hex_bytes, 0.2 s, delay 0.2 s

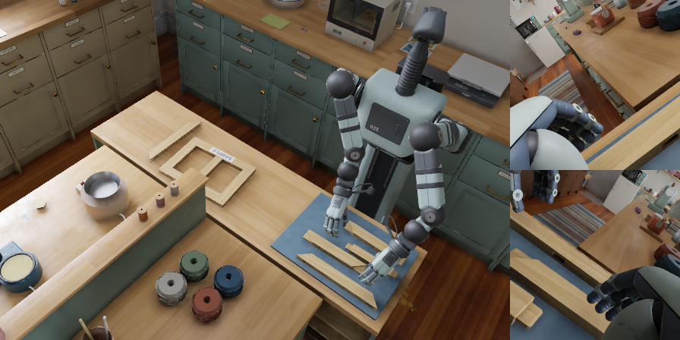R 363 1232 887, 20 94 -26, -62 -8 -78, 48, tips 13 9 105, 18 70 105, 3 70 105, -11 70 102. L 421 1211 715, -30 95 12, 60 9 80, 48, tips 13 -9 105, 18 -69 105, 3 -70 105, -10 -70 102. Base. Camera 1303, 4 73 68, 100 -6 0

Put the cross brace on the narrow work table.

7FE8058038008008006718008008008008008008008008008008008008007FB804800800800665800800800800800800800800800800800800800A08805
